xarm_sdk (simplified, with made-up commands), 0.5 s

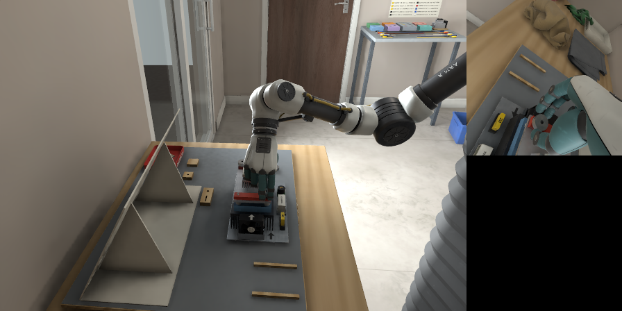R 515 -266 953, 0 0 -100, 37 93 0, 23, tips 15 28 124, 23 66 125, 6 66 126, -10 40 63, -22 39 56. Base. Camera 728 378 1466, -17 -84 -52, -98 21 -2
arm.set_servo_cartesian([515.1, -265.7, 953.5, 179.9, 0.2, 158.1])
arm.set_gripper_position(205)
arm.move_thumb(15.0, 27.8, 124.3)
arm.move_index(23.4, 66.1, 125.3)
arm.move_middle(5.6, 65.9, 125.7)
arm.move_ring(-9.8, 40.3, 63.0)
arm.move_little(-21.7, 39.3, 56.2)
base.move(0.0, 0.0, 0.0)

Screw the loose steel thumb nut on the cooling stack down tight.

arm.set_servo_cartesian([515.8, -265.9, 952.8, 180.1, -0.4, 149.3])
arm.set_gripper_position(31)
arm.move_thumb(15.6, 34.7, 122.8)
arm.move_index(23.4, 61.1, 125.3)
arm.move_middle(6.0, 60.0, 124.6)
arm.move_ring(-9.8, 40.3, 65.8)
arm.move_little(-20.7, 39.3, 59.2)
base.move(0.0, -0.1, 0.0)
